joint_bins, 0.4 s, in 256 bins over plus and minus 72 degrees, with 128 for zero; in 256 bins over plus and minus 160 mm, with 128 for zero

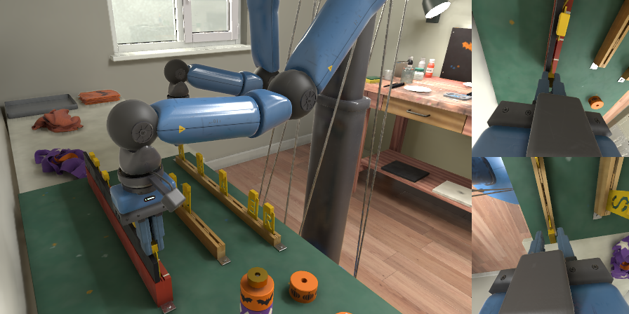R joints 8 -14 120 0 -105 -98, 341 -253 91, 0 0 -100, 100 0 0, 29. L joints 1 34 63 0 -98 -91, 625 224 121, -3 0 -100, -100 0 3, 11. Torso joints 812. Base. Camera 773 703 515, -51 -75 -42, -83 56 1

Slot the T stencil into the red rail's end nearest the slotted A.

128 128 128 128 128 128 0 128 128 127 128 128 128 78 128 128 128 128
